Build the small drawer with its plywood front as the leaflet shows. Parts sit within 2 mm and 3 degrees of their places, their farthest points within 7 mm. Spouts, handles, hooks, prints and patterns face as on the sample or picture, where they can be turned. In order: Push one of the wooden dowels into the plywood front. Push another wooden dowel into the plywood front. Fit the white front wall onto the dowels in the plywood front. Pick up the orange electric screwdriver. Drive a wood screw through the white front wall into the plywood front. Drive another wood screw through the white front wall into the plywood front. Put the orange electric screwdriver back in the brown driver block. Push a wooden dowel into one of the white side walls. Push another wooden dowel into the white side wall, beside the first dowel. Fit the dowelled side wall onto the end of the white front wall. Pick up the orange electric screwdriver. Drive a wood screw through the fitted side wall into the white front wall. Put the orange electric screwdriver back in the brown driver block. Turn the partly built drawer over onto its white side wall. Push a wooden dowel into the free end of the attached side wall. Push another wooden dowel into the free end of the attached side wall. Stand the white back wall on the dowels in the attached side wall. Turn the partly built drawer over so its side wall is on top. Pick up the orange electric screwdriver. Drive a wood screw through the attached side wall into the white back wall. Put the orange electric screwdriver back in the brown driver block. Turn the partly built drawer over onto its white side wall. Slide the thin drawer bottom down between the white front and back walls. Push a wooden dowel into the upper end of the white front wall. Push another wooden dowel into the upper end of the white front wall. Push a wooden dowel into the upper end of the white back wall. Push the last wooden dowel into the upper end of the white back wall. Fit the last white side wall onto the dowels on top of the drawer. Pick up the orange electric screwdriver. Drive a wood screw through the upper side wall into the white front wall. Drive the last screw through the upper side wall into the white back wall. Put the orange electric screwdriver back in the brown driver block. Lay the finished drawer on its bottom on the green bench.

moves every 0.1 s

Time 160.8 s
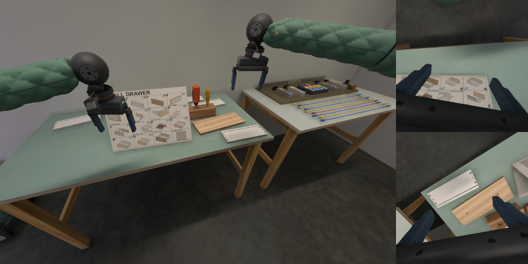C539 R555562403500600500400500500110e653524324 L425584354500600500400500500110e318547289

R501499499 L501498499
R501498499 L501497499
R501494499e496498504 L501494499e502497504
R501489498e497493504 L501489499e502491504
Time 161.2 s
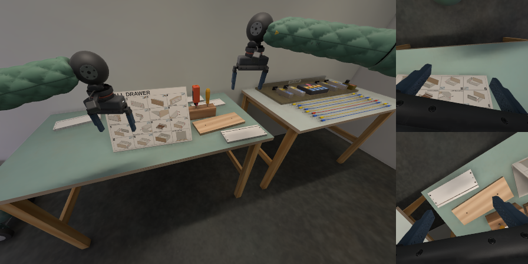C539 R555562403500600500400500500110e653523324 L425583354500600500400500500110e318547289

R501484498e497487505 L501484498e502486504
R501481498e497483505 L501481498e502483505
R501477499e496480505 L501477499e502479505
R501474499e496478504 L501473499e502477505
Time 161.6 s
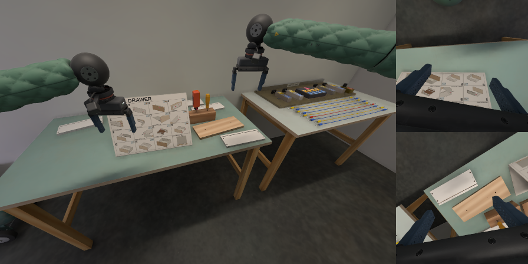C539 R555562402500600500400500500110e653525324 L425584354500600500400500500110e318549289

R501469499e495476504 L501468499e503475505
R501472499e495479504 L501471499e503478505
R501479499e496484505 L501479499e502483505
R501479499e496483505 L501479499e502482505
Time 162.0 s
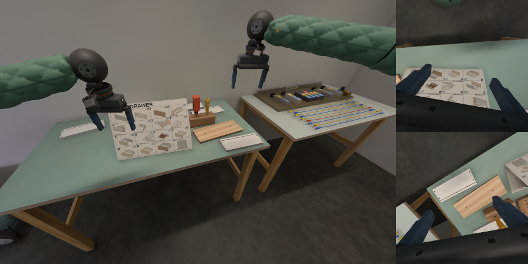C539 R555561402500600500400500500110e653524324 L425582354500600500400500500110e319547289

R500478499e496481505 L501478499e502480505
R500477498e496481505 L501477499e502480505
R501477498e496481505 L501477498e502480505
R502476499e496479504 L501475499e502478505
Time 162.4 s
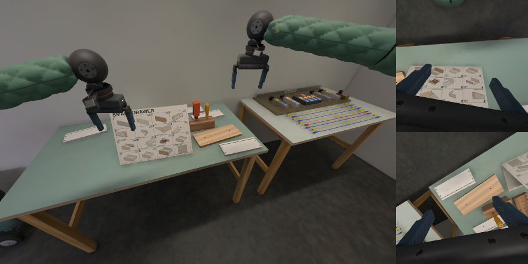C539 R555561402500600500400500500110e653523324 L425582354500600500400500500110e319547289

R501478499e496481504 L501477499e502480505
R501479499e496483505 L501479499e502482505
R501477499e496482505 L501478499e502480505
R501478499e496481505 L501478499e502480505
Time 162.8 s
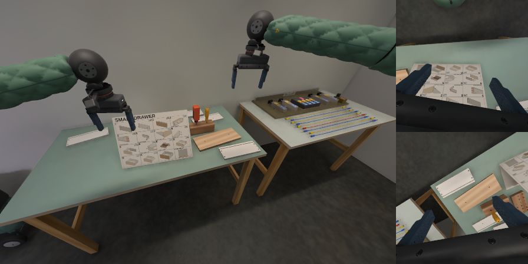C539 R555560402500600500400500500110e653524324 L425582354500600500400500500110e319548289

R501478498e496480505 L501477499e502480505
R501478498e496481505 L501477498e502479505
R501476498e496480505 L501475498e502478505
R501475499e496479505 L501474499e503478505
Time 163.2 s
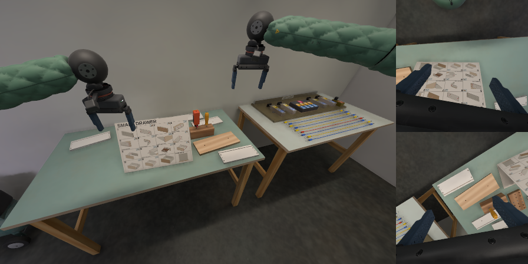C539 R555561402500600500400500500110e653524324 L425582353500600500400500500110e318548289

R501475499e496478505 L501475499e503478506
R501476499e496479505 L501476499e503478505
R501477498e496480505 L501477499e503479505
R501476498e496480505 L501476499e503479505
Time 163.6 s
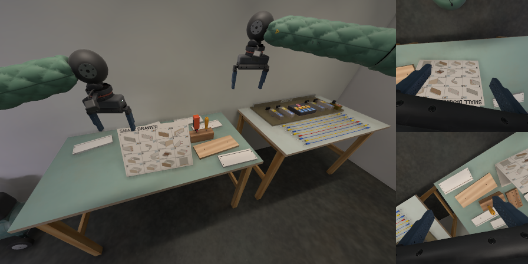C539 R555561402500600500400500500110e653524323 L425582354500600500400500500110e318548289

R501477498e496480505 L501477498e503479505
R501480499e496481505 L501480498e502479505
R501485499e496485505 L501484499e502483505
R501491499e496492505 L501489499e503490506
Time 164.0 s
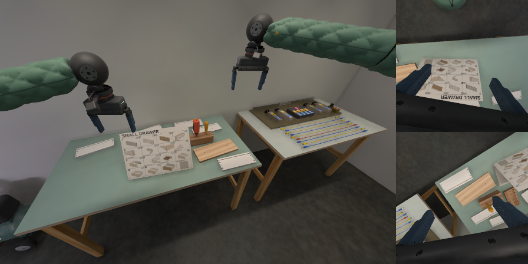C539 R555562402500600500400500500110e653524323 L425584354500600500400500500110e318547288

hold
R501497499
hold
R501497498
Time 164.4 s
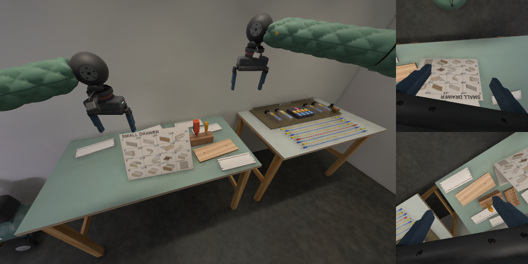C539 R555562402500600500400500500110e653523323 L425584354500600500400500500110e318547288

hold
hold
B502500500
B505501500
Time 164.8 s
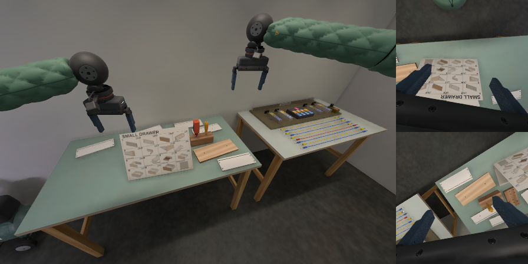C539 R555562402500600500400500500110e653523324 L425583354500600500400500500110e318547288

B508502501
B511502501
B515502501
B519503501
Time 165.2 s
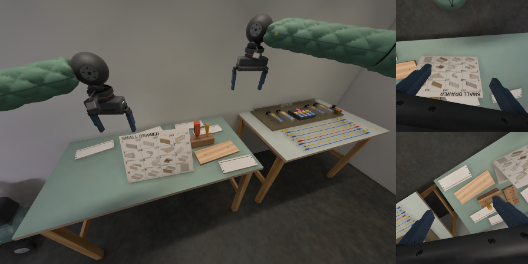C539 R555562403500600500400500500110e653524324 L425584354500600500400500500110e318547289

B521504502
B524504502
B527505502
B529505502
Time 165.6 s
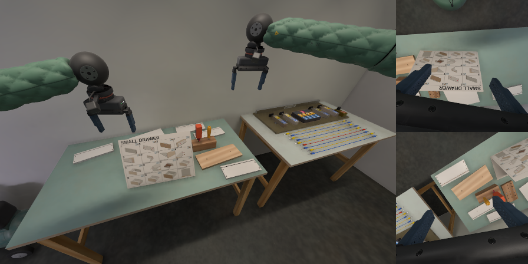C539 R555562402500600500400500500110e653523322 L425583354500600500400500500110e319547287

B531505503
B532506503
B532506502
B534506502
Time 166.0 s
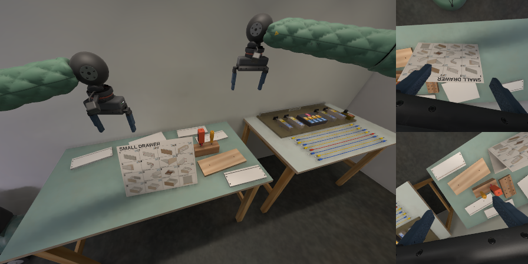C539 R555562402500600500400500500110e654523321 L425584354500600500400500500110e319547287

B534506503
B534506503
B533505503
B532505503
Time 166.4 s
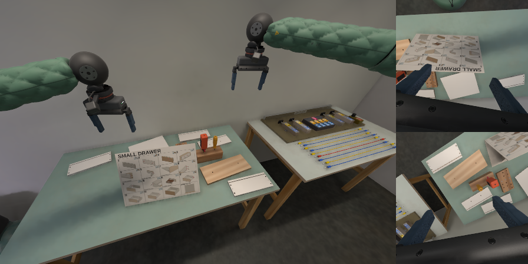C539 R555562402500600500400500500110e654523321 L425584353500600500400500500110e319547287

B530505502
B529505502
B527505502
B524505502
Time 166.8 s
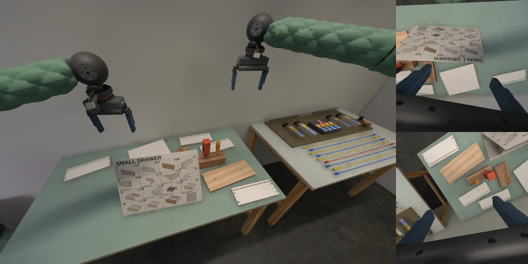C539 R555562402500600500400500500110e654523321 L425583353500600500400500500110e319547286

B522504502
B519503501
B516503501
B511502501
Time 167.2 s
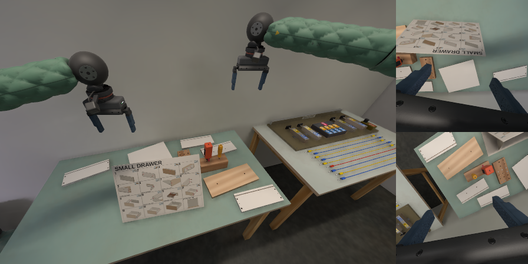C539 R555562402500600500400500500110e654523322 L425584353500600500400500500110e318547287

B508501501
B505501500
hold
hold
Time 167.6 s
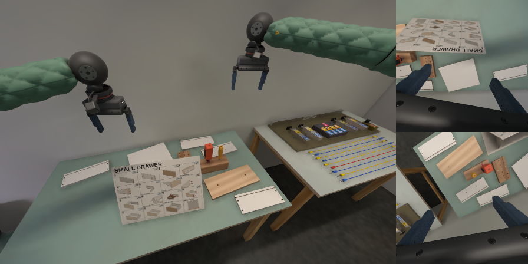C539 R555562401500600500400500500110e653523323 L425583353500600500400500500110e318547288

hold
hold
hold
R496506501500501500460
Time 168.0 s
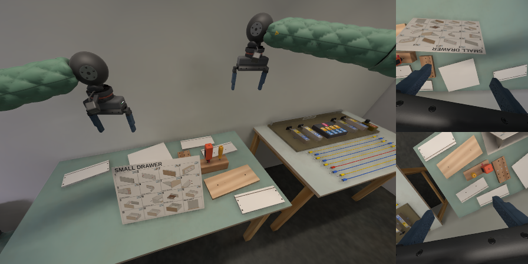C539 R554562402500600500400500500110e653523323 L425583354500600500400500500110e318547288

R490514502500502500460
R482524504500503500460
R476532506500504500460
R472538507500505500460e478514523
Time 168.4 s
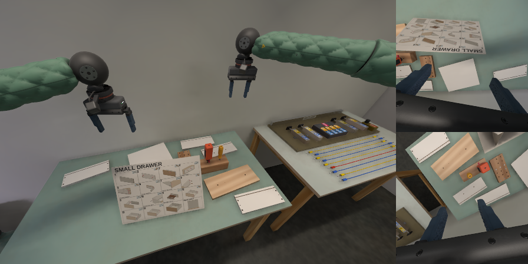C539 R546574405500600499400501505047e649527329 L425583354500600500400500500110e318547288

R470541507501505500461e476515524
R469542507501505500500e474517525
R469542508500506501500e473519525
R469542508500506501500e471520525
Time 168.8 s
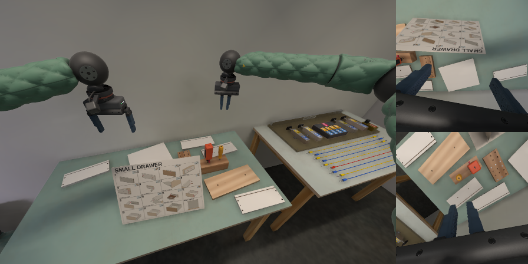C539 R533593409500600499401500513019e640532337 L425584353500600500400500500110e319547288

R470543508501505500500e470520524
R470542507501505500500
R469542508500506501500
R469542508500506501500
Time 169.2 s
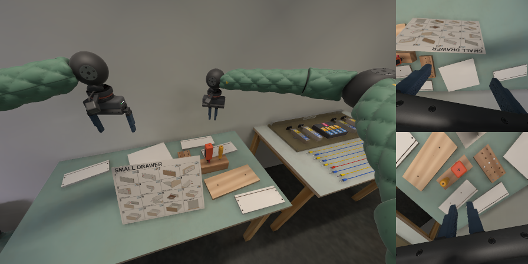C539 R521609412500600499402500520019e629540346 L425583353500600500400500500110e319547288

R470542508501505500500
R470541508501505500500e464524520
R470542508501505500500e462523519
R469541507501505501500
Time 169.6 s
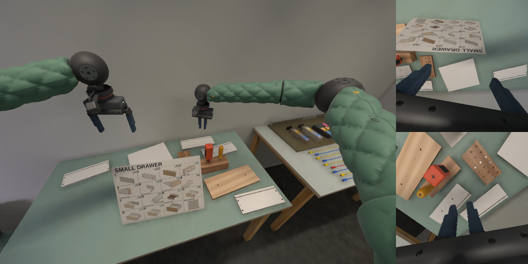C539 R506630416501600500404501528019e616549353 L425583353500600500400500500110e319546288

R469542507501505501500
R469542508500506500500
R469542508500506500500
R470542508501505500500
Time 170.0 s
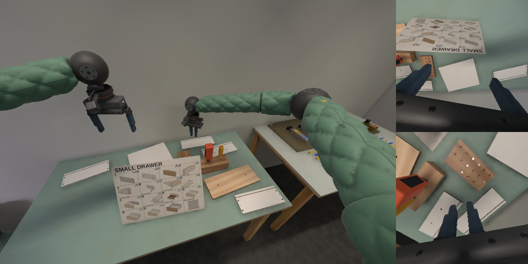C539 R492648420500600499407501536019e602559359 L425583353500600500400500500110e319546288

R469543508501505501500
R469541508501505501500
R470540508501505500500
R470541508501506500500e452530504
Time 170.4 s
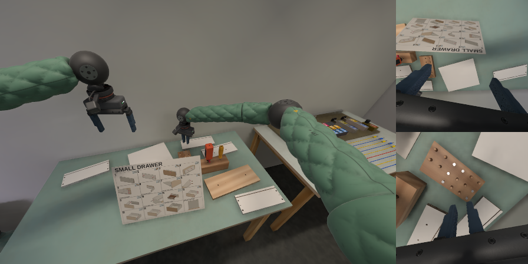C539 R479667424500600500410500543019e586571362 L425583353500600500400500500110e319546288

R470540508500506500500e450529502
R472537507500505501500e452532500
R477533505501504501500
R487526503
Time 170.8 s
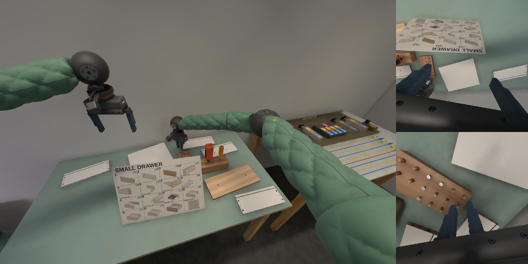C539 R469681427500600499413500549019e571582362 L426583353500600500400500500110e320546288

R496518501
R501508499
hold
hold
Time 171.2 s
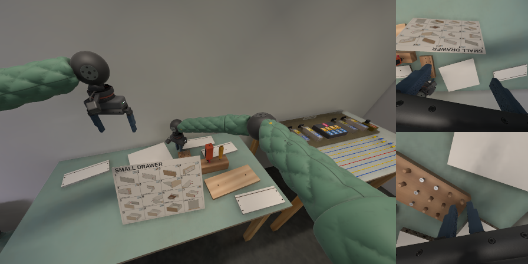C539 R468687427500600500413500549019e568585361 L426583353500600500400500500110e320546288

hold
hold
hold
hold
R502497499
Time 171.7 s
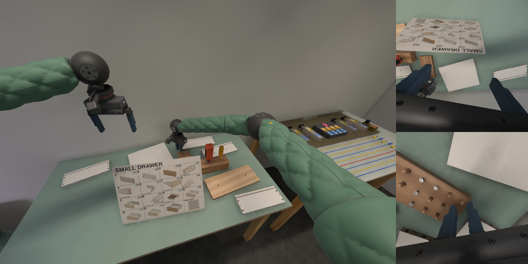C539 R468687427500600500413500549019e568585362 L426584353500600500400500500110e320546288

hold
hold
R501498498
hold
hold
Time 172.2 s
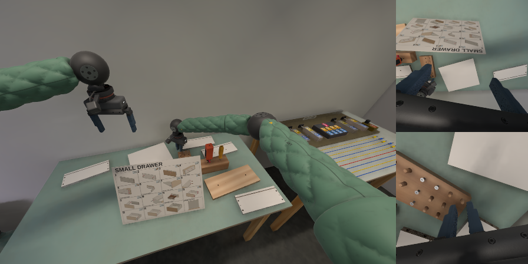C539 R468686427500600500413500549019e568585362 L426583353500600500400500500110e320546288

R501503499
R501508499500501499500
R501512499
R500512499500500500500
